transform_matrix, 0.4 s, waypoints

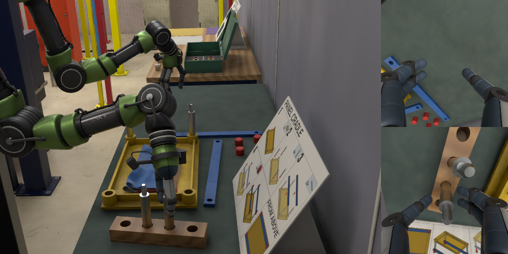R 546 -301 104, 0 0 -100, -27 96 0, 42, tips 0 -30 145, 12 29 147, -12 29 146. L 490 456 132, 0 0 -100, 56 83 -1, 60, tips 0 39 145, 12 -38 146, -12 -38 147. Base. Camera 671 -1145 668, -7 91 -40, 100 6 -4
right matrix: -0.962 -0.274 -0.004 0.546 -0.274 0.962 -0.001 -0.301 0.004 0.000 -1.000 0.104; gripper: 0.042; thumb: 0.000 -0.030 0.145; index: 0.012 0.029 0.147; middle: -0.012 0.029 0.146
left matrix: -0.826 0.564 -0.003 0.490 0.564 0.826 -0.004 0.456 0.000 -0.005 -1.000 0.132; gripper: 0.060; thumb: 0.000 0.039 0.145; index: 0.012 -0.038 0.146; middle: -0.012 -0.038 0.147
base: 0.000 0.000 0.000

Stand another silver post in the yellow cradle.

right matrix: -0.962 -0.274 -0.003 0.546 -0.274 0.962 -0.001 -0.301 0.003 0.000 -1.000 0.086
left gripper: 0.061; thumb: 0.000 0.040 0.146; index: 0.012 -0.039 0.146; middle: -0.012 -0.039 0.147
